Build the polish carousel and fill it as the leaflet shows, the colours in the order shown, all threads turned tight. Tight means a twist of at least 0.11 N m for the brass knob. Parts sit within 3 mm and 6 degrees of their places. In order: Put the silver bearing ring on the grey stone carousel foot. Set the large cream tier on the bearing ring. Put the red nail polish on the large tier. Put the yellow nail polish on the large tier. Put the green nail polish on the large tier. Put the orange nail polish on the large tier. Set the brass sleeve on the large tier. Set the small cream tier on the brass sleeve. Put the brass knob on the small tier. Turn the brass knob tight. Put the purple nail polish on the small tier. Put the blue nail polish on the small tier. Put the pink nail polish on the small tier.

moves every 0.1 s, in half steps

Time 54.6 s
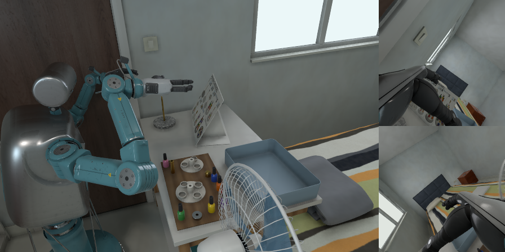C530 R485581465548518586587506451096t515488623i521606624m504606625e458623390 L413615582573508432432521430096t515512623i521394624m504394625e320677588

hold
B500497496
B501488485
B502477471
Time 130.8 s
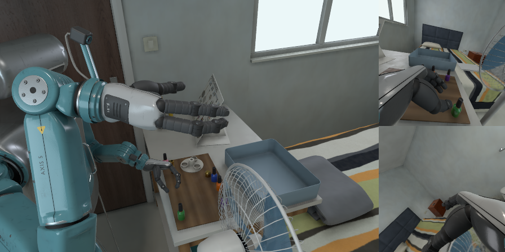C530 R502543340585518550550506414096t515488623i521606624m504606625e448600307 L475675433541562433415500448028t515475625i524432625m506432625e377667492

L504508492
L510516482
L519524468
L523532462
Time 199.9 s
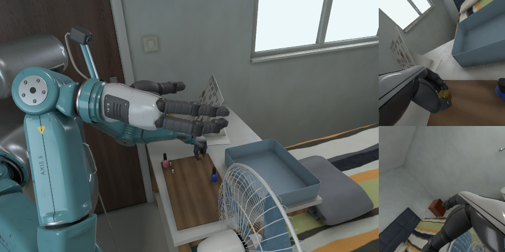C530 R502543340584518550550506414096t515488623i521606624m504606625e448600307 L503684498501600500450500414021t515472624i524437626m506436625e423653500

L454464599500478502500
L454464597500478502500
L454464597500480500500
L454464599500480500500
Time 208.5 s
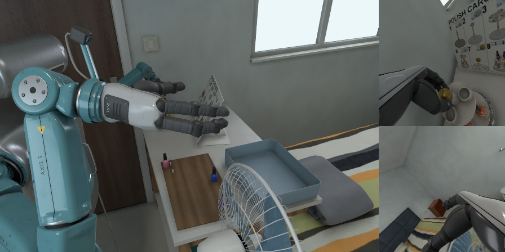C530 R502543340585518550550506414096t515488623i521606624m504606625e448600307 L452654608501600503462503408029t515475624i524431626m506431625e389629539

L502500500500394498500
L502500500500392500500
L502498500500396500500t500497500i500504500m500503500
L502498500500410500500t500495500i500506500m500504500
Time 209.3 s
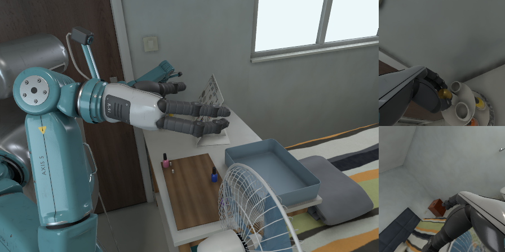C530 R502543340584518550550506414096t515488623i521606624m504606625e448600307 L453654608498600502554503416022t515471624i524434625m506434625e416619536

L496500500500574500500t501490497
L496500500500592500500i499506498m500505498e408550508
L498500500500604500500m500505499
L498500500500610500500i499506499
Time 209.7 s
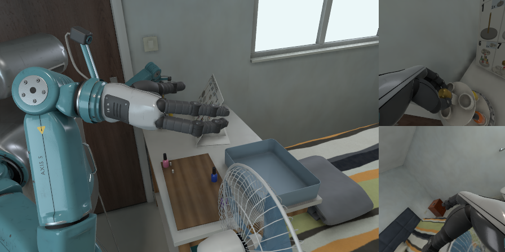C530 R502543340584518550550506414096t515488623i521606624m504606625e448600307 L452654608500600503489503401021t516470624i524435625m506435625e398629537

L498498502500608500500
L498498502500600498500
L498500502500592498500
L500500500500586498500
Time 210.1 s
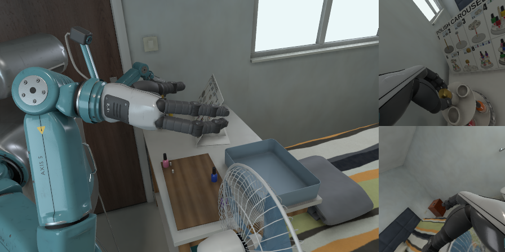C530 R502543340584518550550506414096t515488623i521606624m504606625e448600307 L452654608502600503426504432021t516470624i524435625m506435625e388629539

L500498500500582500500t499494499i500504499m500503499
L500500500498580500500t500498500i500501500m500501500
L500500500498560500500t500501500i500499500m500499500
L500500500500504500500i500498500m500498500
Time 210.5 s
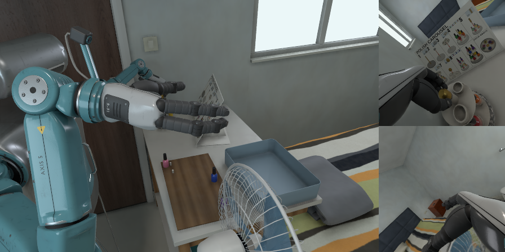C530 R502543340585518550550506414096t515488623i521606624m504606625e448600307 L452654608503600501404503472023t516472624i524434626m506434625e392618543

L500500500500450500500t500501500i500497500m500498500
L498500498500424500500t500501500m500498500
L500500500502416500500
L502500500502414500500
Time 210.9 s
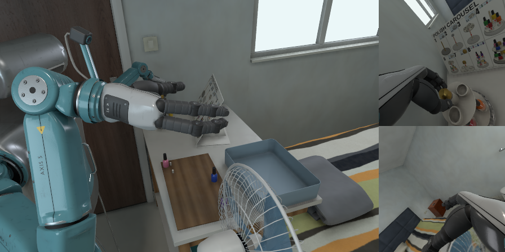C530 R502543340585518550550506414096t515488623i521606624m504606625e448600307 L452654608502600503432503427027t516473624i524431626m506432625e387627540

L502500498500408500500
L502500498500400498500t500501500
L502500500500394498500m500499500
L504500502500394500500t500502500
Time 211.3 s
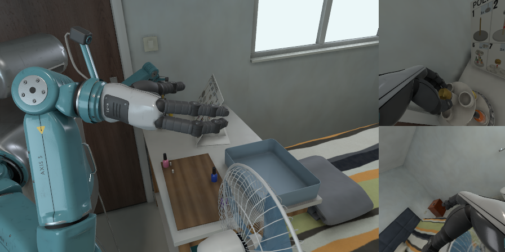C530 R502543340585518550550506414096t515488623i521606624m504606625e448600307 L452654608500600503497503400028t516474624i524431626m506431625e394628539

L502498502500396500500t500498500i500504500m500503500
L500498500500408500500t500499500i500502500m500501500
L500500500500422500500t500494499i499503499m500502499
L500500500500434502500t500497500i500501500m500503500
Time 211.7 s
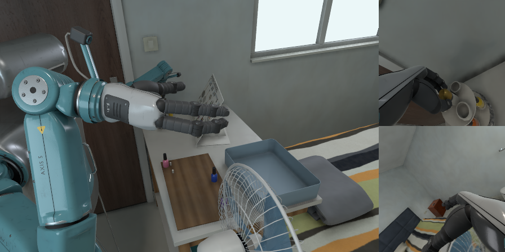C530 R502543340585518550550506414096t515488623i521606624m504606625e448600307 L453654608499600502557503418024t515473624i524434625m506433625e413621536

L500500500500462502500i500503500m500502500
L500498500t501494499i500505499m500503499
L500500500t501492498i499506499m500503499
L500500500500500500500t501494498i499504499m500502499
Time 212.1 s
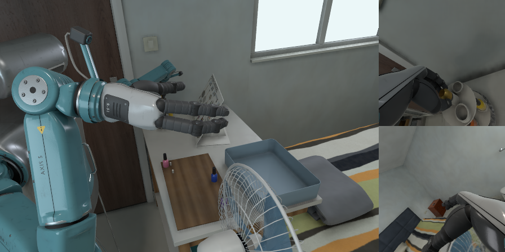C530 R502543340585518550550506414096t515488623i521606624m504606625e448600307 L452654608498600502566503425022t515472624i524435626m506435625e420615535

Lt501492498i499505498m500503499
hold
Li499505499
L500500500500518500500
L502500500500544500500
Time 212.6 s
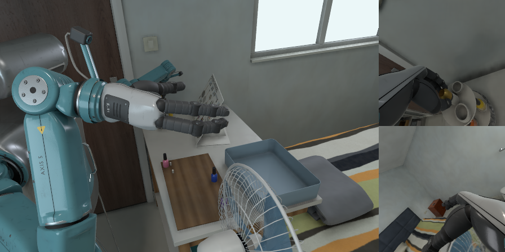C530 R502543340584518550550506414096t515488623i521606624m504606625e448600307 L453654608498600502563503422021t515471624i524435625m506436624e418617535

L500500500500564500500e424556513
L498500500500580498500
L498500500500594498500t501492498i499506498
L500500500500604500500t501490498m500504499
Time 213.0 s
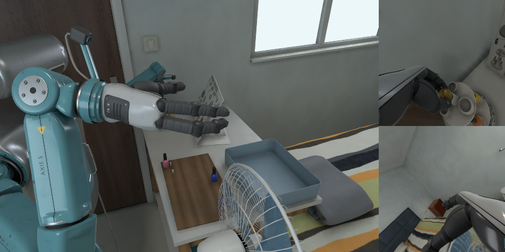C530 R502543340584518550550506414096t515488623i521606624m504606625e448600307 L452654608500600503511503401021t515471624i524436626m506436624e400627538

L498500500500608500500t501489497i499507498
L498500500500604500500
L498500500500596500500
L500500500500590500500
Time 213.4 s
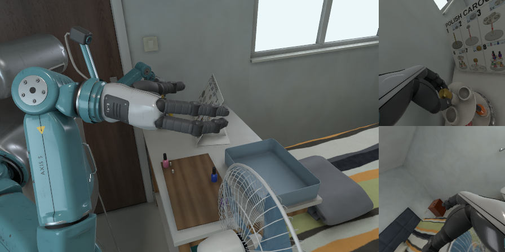C530 R502543340584518550550506414096t515488623i521606624m504606625e448600307 L452654608502600503441503419021t515471624i524436625m506436625e388628539

L500500500500586500500
L500500500500582500500t501495499i499504499m500502499
L502500498500580500500t500500501i500501500m500501500
L500500498500546500500t500501500i500499500m500499500e530468509
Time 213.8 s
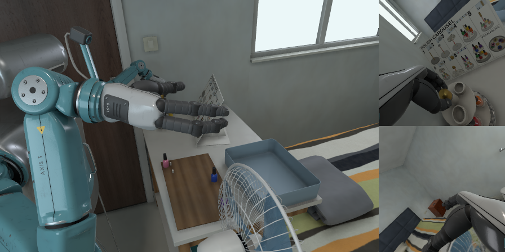C530 R502543340584518550550506414096t515488623i521606624m504606625e448600307 L452654608503600501406504467022t515472624i524435625m506436625e391619543

L500500498500484500500t500501500i500498500m500498500
L500500498500438502500t500501499i500497500m500497500e480558480
L498500498500422500500t500501500
L500500500500416500500t500501500m500498500
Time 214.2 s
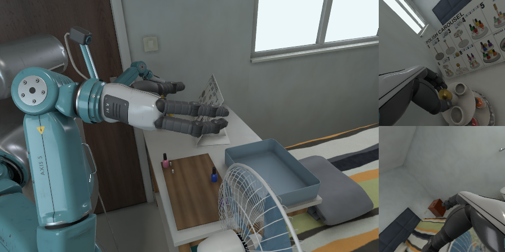C530 R502543339585518550550506414096t515488623i521606624m504606625e448600307 L452654608502600502419503441027t515474624i524432626m506432625e389627540

L500500500500412500500m500499500
L502500500500406500500i500499500
L504500500502398500500
L504500500502392500500
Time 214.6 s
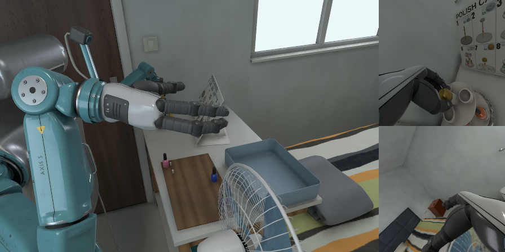C530 R502543340585518550550506414096t515488623i521606624m504606625e448600307 L452654608500600503474503403028t515474624i524431626m506431625e393630538

L502500500500390500500t500501500
L500498500500396500500t500496500i500505500m500504500
L500500500500410500500
L500500500500422500500t501499500i500502500m500501500
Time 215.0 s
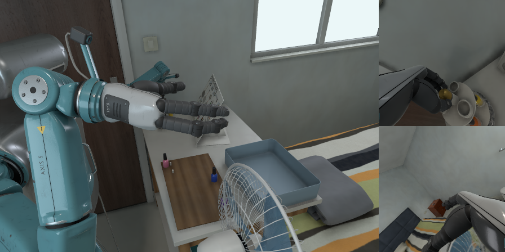C530 R502543340585518550550506414096t515488623i521606624m504606625e448600307 L453654608499600503546503411024t514472624i524434626m506434625e412623536

L500500500500464502500t501495499i499503499m500502499
L502500498500522502500t502490497i499504498m500504498e482522498
L498500500502562500500t501489497i499506498
L496500500500586498500i499506498m500505498e412562507
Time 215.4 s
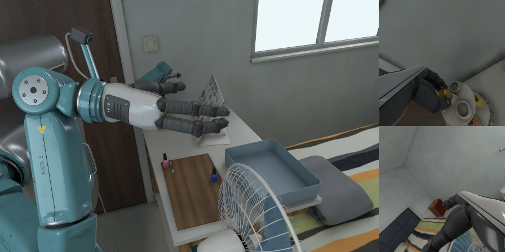C530 R502543340584518550550506414096t515488623i521606624m504606625e448600307 L453654608499600503543503410021t515470624i524434625m506434625e412625535

L498500500500604500500
L498500500500612500500m500504499
L498498500500612500500
L498498502500604500500
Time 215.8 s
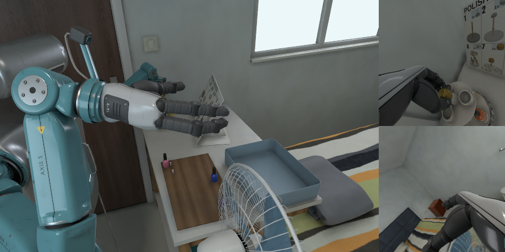C530 R501543340584518550550506414096t515488623i521606624m504606625e448600307 L452654608500600503467503406021t516470624i524434625m506434625e394632537

L500498502500596500500
L500498500500588498500
L500498502500584498500t499492498
L500500502500582500500t500497500i500502500m500502500
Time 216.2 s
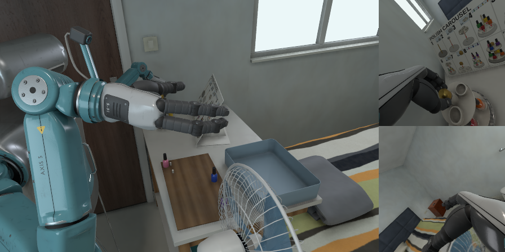C530 R501543340584518550550506414096t515488623i521606624m504606625e448600307 L452654608503600502416503445021t516471624i524435625m506435625e390627540

L500500500500574500500t501500500i500499500m500499500
L500500500500526500500t500501500i500498500m500498500
L500500500500468500500i500498500m500498500
L500500498500432500500t499500500
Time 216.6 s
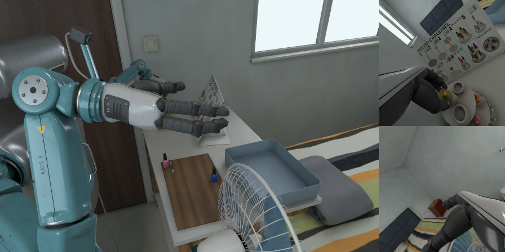C530 R502543340585518550550506414096t515488623i521606624m504606625e448600307 L452654608503600501405503468025t516473624i524433625m506433625e392622542

L500500498500420498500m500499500
L500500500500414500500
L502500500500410500500
L502500498500404500500t500501500
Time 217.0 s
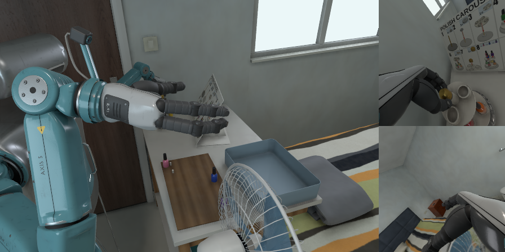C530 R502543340585518550550506414096t515488623i521606624m504606625e448600307 L452654608501600503446503416026t515473624i524432625m506432625e390630538

L502500498500396500500
L502500500500392500500
L502500502502390500500t500499500i500501500
L502500502502400500500t500499500i500501500
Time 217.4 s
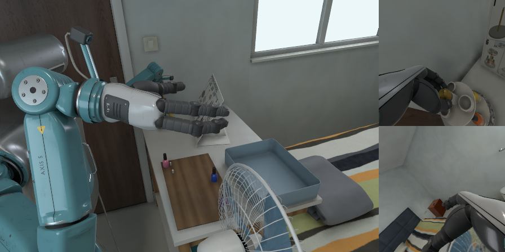C530 R502543340585518550550506414096t515488623i521606624m504606625e448600307 L452654608500600503509503400027t515474624i524432625m506432625e403627537

L502500500500414500500t500495499i500502500m500502500
L500500500500430500500t501491498i499504499m500504499
L500500500500480502500t501488497i499505498m500505498
L500498500500536502500i499504499e466538497
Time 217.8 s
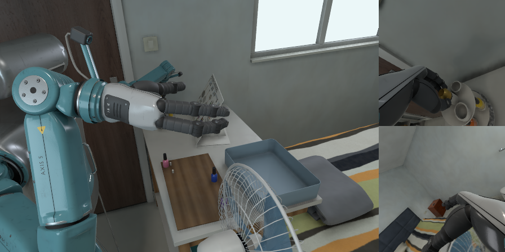C530 R502543339585518550550506414096t515488623i521606624m504606625e448600307 L453654608498600502560503420022t515470624i524434625m506434625e418619535

L498498500500572500500i499505499m500505499
L496500500500592498500
L498500500500608500500i500505499
L498498500500612500500
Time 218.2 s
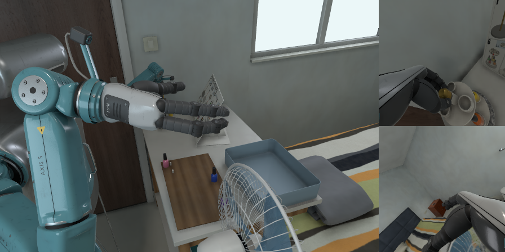C530 R502543339584518550550506414096t515488623i521606624m504606625e448600307 L452654608499600503501503400021t515470624i523434625m506434625e400630536

L498498502500610500500
L500498502500602498500
L500498500500594498500
L500498500500588498500
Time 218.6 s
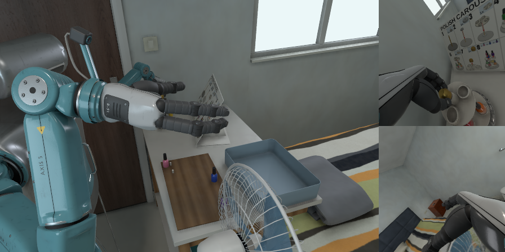C530 R502543340584518550550506414096t515488623i521606624m504606625e448600307 L452654608501600503440503420021t515470624i524434625m506434625e390630538

L500500502500584498500t500493498i499503499m500503498
L500500500500580500500t500498500i500501500m500501500
L500498500500564500500t500501500i500499500m500499500
L500498500500510500500t500501500i500498500m500499500
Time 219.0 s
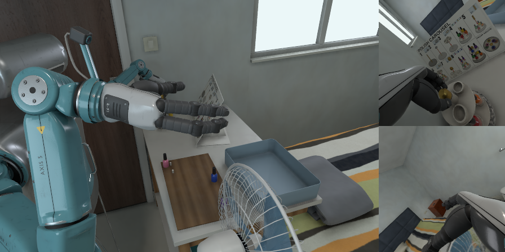C530 R502543340584518550550506414096t515488623i521606624m504606625e448600307 L452654608503600502405503468023t515472624i524434625m506434625e393619543

L500500498500454500500t500501500i500498500m500498500
L500500498500426500500
L500500500500418500500e488548478
L502500500500414500500t500501500
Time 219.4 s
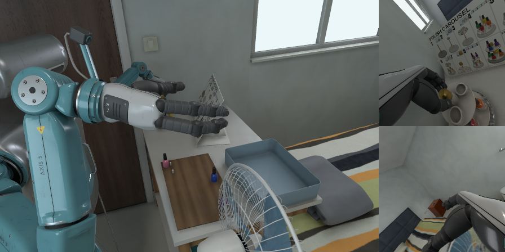C530 R501543339585518550550506414096t515488623i521606624m504606625e448600307 L452654608502600502425503434026t515473624i524432625m506432625e389628539

L502500498500408500500t500502500m500499500
L502500498500402500500i500499500
L502500500500394500500
L502500502502388500500
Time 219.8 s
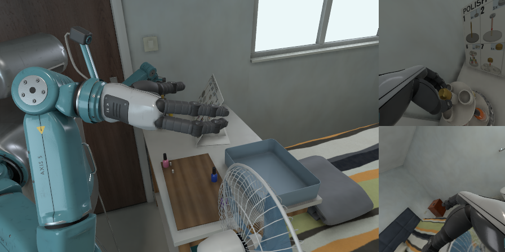C530 R502543340585518550550506414096t515488623i521606624m504606625e448600307 L452654608500600502486502401029t515475624i524431625m506431625e396630537

L502500502502388500500t500497500i500503500m500503500
L502500500500402500500t500496500i500505500m500505500
L500498500500418500500t500499500i500502500m500502500
L500500500500438502500t501496499m500501499
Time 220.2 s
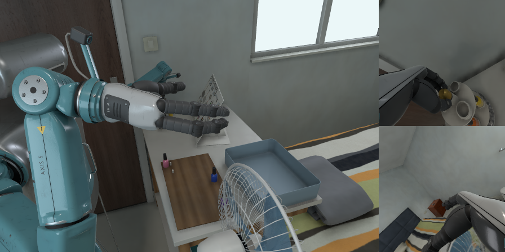C530 R502543340585518550550506414096t515488623i521606624m504606625e448600307 L453654608499600502554503416024t515473624i524434625m506434625e415621535

L500500500500466502500t501492498i499502499m500503498
Lt502488497i499505498m500505498
Lt502490498
Li499505499
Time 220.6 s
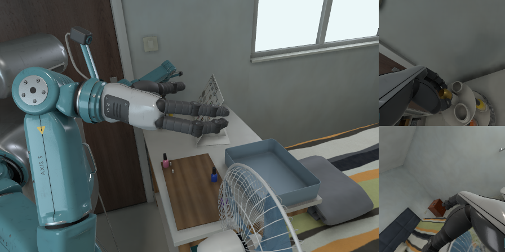C530 R502543340585518550550506414096t515488623i521606624m504606625e448600307 L453654608497600502566503425022t515471624i524434625m507435624e421616534

L500498500500502500500
L500500500500524500500t502492498i499504499m500503499
L500500500500552500500t501494498i500503499m500502499e442562505
L498500500500570500500t501493498m500503499
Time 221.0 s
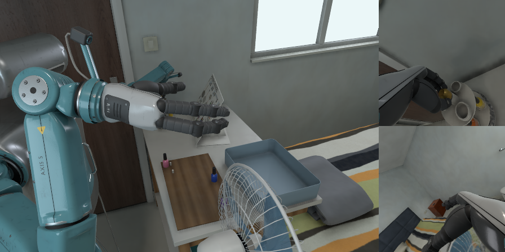C530 R502543340584518550550506414096t515488623i521606624m504606625e448600307 L453654608498600503557503418022t515471624i523434625m507435625e415622535

L498500500500590500500t501492498i500504499
L498500500500606500500t501491498i499505499m500504499
L498500500500612500500t500490498
L498500502500610500500
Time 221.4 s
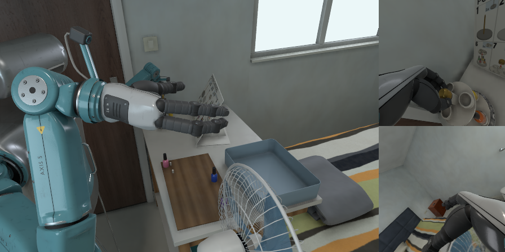C530 R501543340584518550550506414096t515488623i521606624m504606625e448600307 L452654608500600504483503402021t516470624i524434625m507435625e396632536

L500500502500602498500i499506499
L500500502498594498500
L500500500500588500500
L500500500500584500500t500493498i500504499m500503499
